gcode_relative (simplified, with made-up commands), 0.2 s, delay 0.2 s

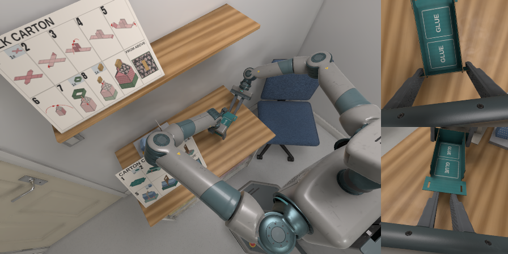R 627 -125 67, -25 69 -68, 94 34 0, 25. L 563 50 83, 6 -16 -99, -94 -33 -1, 93. Base. Camera 182 366 1100, 44 -18 -88, -56 -82 -11

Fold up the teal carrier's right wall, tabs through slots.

T1 G91 G1 X-2.5 Y5.8 Z7.4
T2 G91 G1 X0.0 Y0.0 Z0.0 A0.0 B0.0 C0.0 S82.8
